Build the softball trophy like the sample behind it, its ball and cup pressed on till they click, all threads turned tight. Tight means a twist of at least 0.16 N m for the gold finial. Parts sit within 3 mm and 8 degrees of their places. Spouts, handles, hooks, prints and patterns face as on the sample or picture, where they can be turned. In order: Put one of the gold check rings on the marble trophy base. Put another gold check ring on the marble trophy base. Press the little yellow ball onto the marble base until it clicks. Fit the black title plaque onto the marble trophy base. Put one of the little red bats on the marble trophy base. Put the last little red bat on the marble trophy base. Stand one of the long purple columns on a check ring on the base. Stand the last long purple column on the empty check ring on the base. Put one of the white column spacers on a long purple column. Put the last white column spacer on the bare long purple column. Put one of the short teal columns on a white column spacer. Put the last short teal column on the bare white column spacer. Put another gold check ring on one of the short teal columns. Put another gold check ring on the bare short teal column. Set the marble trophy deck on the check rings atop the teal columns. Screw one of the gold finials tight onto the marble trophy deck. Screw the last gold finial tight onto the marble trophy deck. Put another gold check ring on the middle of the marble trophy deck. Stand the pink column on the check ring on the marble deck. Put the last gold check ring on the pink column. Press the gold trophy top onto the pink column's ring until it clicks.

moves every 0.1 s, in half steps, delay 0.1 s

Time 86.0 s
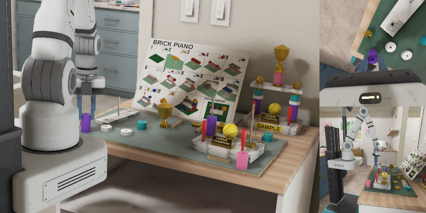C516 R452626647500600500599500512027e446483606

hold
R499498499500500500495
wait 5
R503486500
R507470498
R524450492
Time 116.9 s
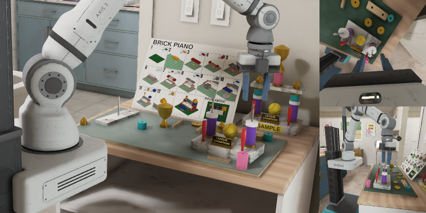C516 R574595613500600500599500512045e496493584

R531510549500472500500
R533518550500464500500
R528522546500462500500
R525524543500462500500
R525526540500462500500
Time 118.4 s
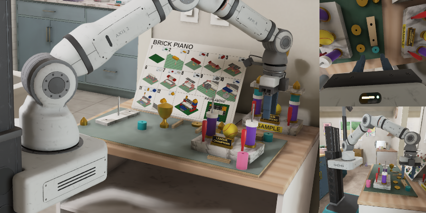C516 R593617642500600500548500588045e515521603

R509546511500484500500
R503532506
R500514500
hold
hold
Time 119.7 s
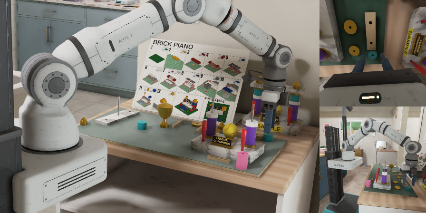C516 R594629644500600500540500592045e519529605

R499534499
R500522500
R500510500
hold
hold
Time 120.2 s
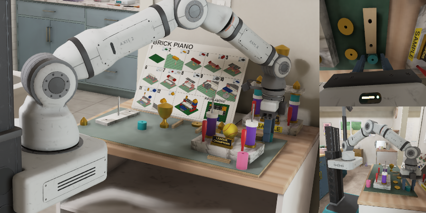C516 R594635644500600500540500592045e520533606

hold
R500498500500498500479
hold
hold
R499500499
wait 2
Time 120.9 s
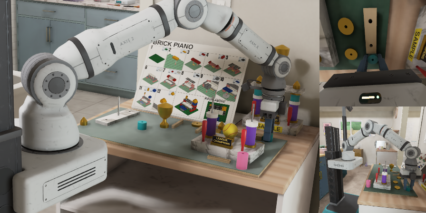C516 R594635644500600500539500592028e520533606

R500500500
R500500500500500500495
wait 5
R500488500
R500472500
R496446499
R490426496
R474410489
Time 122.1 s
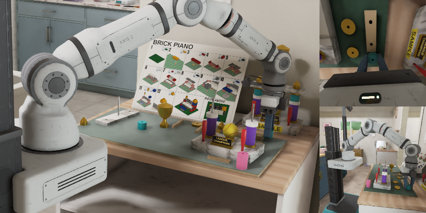C516 R594630644500600500539500592028e519530605

R458406483
R441408478
R431416474499502501500
R424424470
R421428467
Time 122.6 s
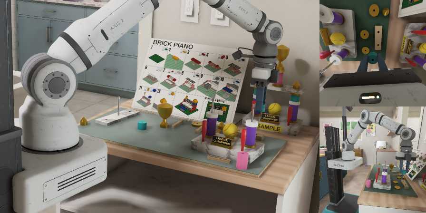C516 R583608640500600500539500592027e507510600

R417434466
R414440466
R414448466
R416458467
R428476471
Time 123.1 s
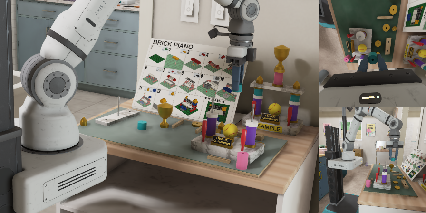C516 R562591632500600500540500592027e489491591

R444492478
R469506487
R483512495500502500500
R494510497
hold
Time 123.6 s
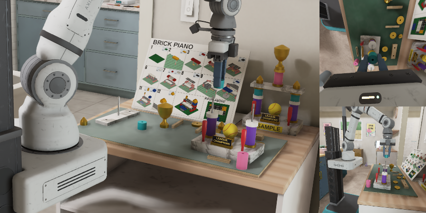C516 R550589627500600500540500592027e479485586

hold
hold
hold
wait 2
R492508506
R483516509
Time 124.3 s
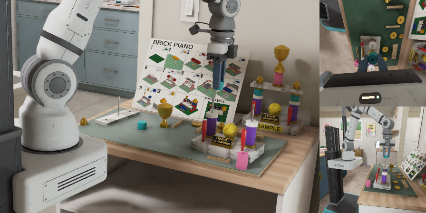C516 R550590627500600500541500591027e479485586

R485522508
R492524503
R497524500
R499522501
R500528500
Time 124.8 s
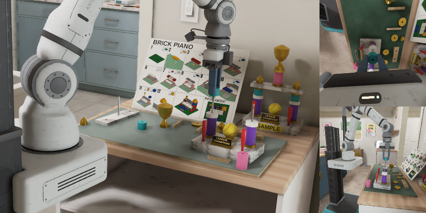C516 R547596628500600500541500591027e480485588

R500538500
R500550500
R500554500
R500544500
R500528500
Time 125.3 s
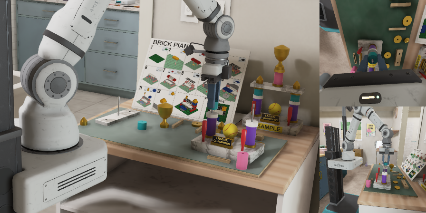C516 R547607629500600500541500591027e484488591

R500512500
hold
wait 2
R500500500500500500513
hold
hold
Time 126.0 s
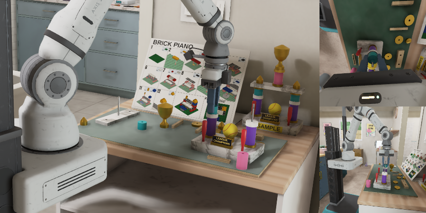C516 R547609628500600500541500591027e486490592

hold
hold
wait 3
R500488500500500500504
R500472500
R500448500
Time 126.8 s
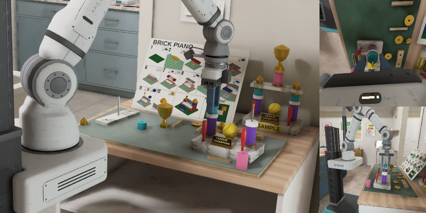C516 R547608629500600500541500591044e486489592

R499432499
R496434502
R489446506
R471466516
R451480528
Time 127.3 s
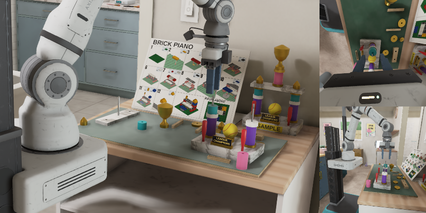C516 R546593629500600500541500591044e479485588

R428498542
R414512551
R408526553501498501500
R408534553
R411542553
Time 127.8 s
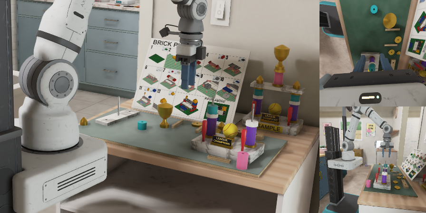C516 R526595641500600500540500592044e470482590

R412548552
R415554549
R419560548
R425568545
R433572539
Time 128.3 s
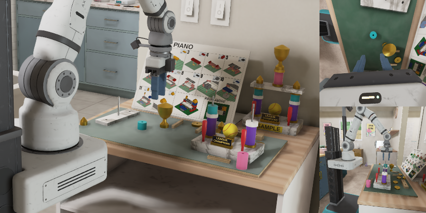C516 R505609654500600500540500592044e466484598

R448570528
R467562521
R482548510
R493532504
R497514500
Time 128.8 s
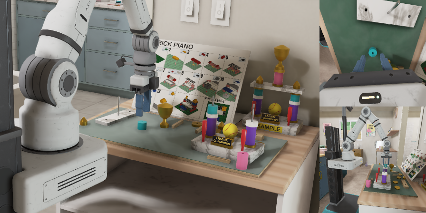C516 R495624660500600500540500592044e467490611

R500504500
hold
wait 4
R500510500
R500524500
R500536500
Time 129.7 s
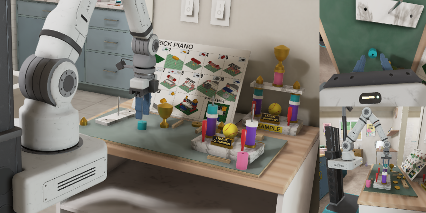C516 R495627660500600500540500592044e468491612

R500540500
R500532500
R500522500
R500510500
hold
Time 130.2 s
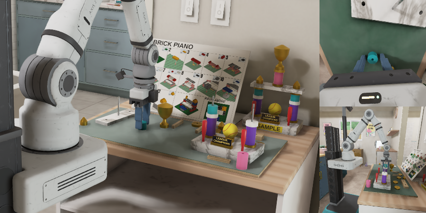C516 R495634660500600500540500592044e471495617

hold
hold
R500500500500500500480
hold
hold
hold
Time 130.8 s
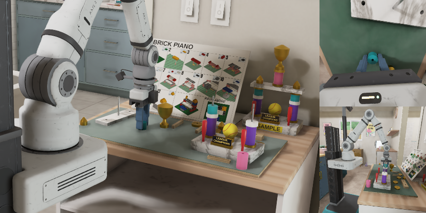C516 R495635660500600500540500592028e471496618

hold
hold
R500498500500500500496
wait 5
R499486499
R501470499
R508442494
R519420488
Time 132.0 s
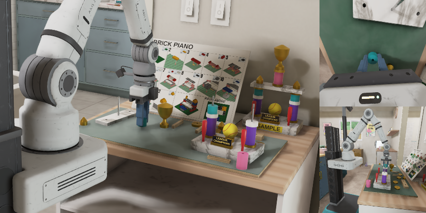C516 R495631660500600500540500592027e470494616

R538406478
R553406467
R568416460
R575426455
R582436451
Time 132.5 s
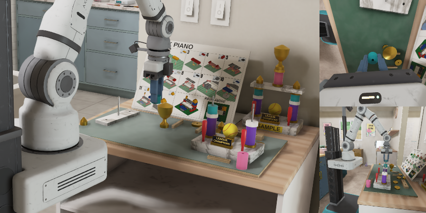C516 R507609652500600501540500592027e467485600

R586442449
R591448448
R592454447
R593460445
R595464444
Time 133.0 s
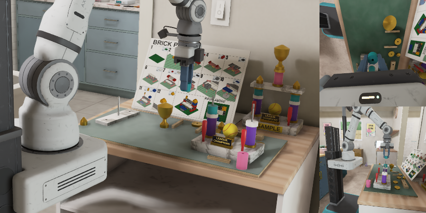C516 R530595639500600501540500592027e470482590

R597470444
R597474444
R597478444
R599480442
R599486442499502499500
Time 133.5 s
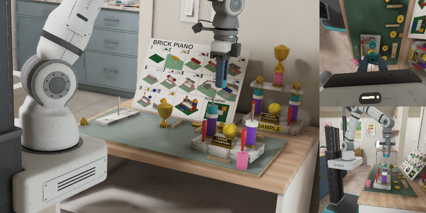C516 R554588625499600500540500592027e480485586

R596494445
R585502451
R568508460
R545514473
R524516487
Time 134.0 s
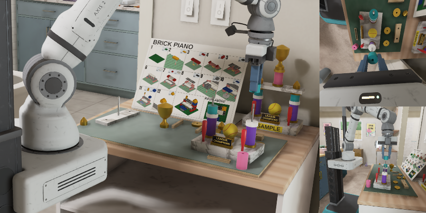C516 R575588612499600500541500591027e493491583

hold
R501504499
hold
hold
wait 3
R490508505
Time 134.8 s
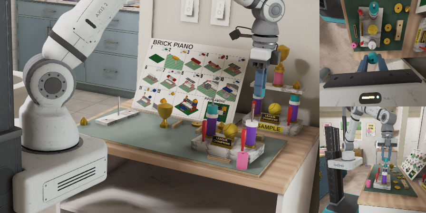C516 R577590611500600500541500591027e496493583

R483518506
R483524506
R492524503
R497524500
R500524500
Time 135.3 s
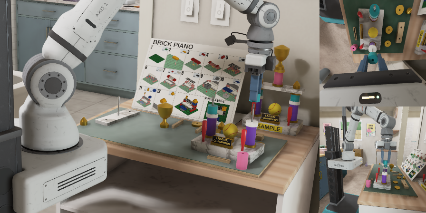C516 R574595612500600500541500591027e495493584

R500530500
R500538500
R500550500
R500554500
R500544500
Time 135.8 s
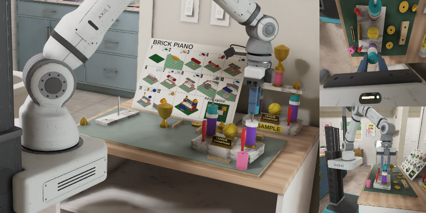C516 R574604612500600500541500591027e499496585

R500528500
hold
R500504500
hold
hold
R500500500500500500512
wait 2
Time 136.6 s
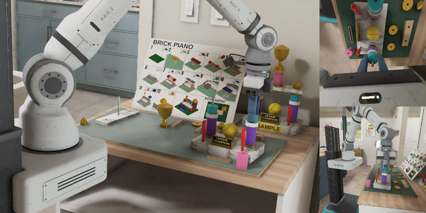C516 R574609612500600500541500591027e501498586

hold
hold
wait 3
R500486500500500500512
R500470500
R500448500
